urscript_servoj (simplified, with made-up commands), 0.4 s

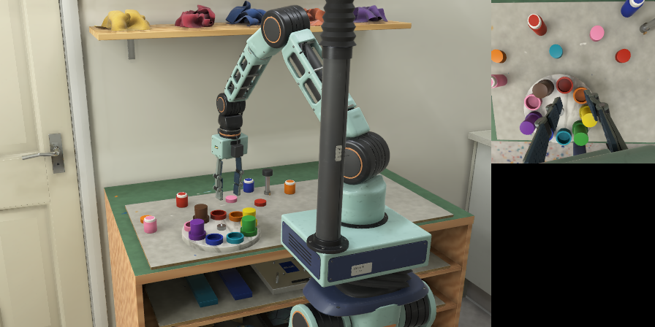R joints -30 33 -13 106 11 38 -5, 504 164 981, 7 2 -100, 26 -96 0, 54. Torso joints 439. Base. Camera -1021 667 1607, 89 -33 -32, -35 -94 0
servoj([-0.5179, 0.5788, -0.2307, 1.8445, 0.1948, 0.6666, -0.0889])
rq_move(156)
set_torso([0.439])
set_base([0.000, 0.000, 0.0000])

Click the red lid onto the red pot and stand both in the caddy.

servoj([-0.3105, 0.6680, -0.2064, 1.7640, 0.2319, 0.6055, -0.2470])
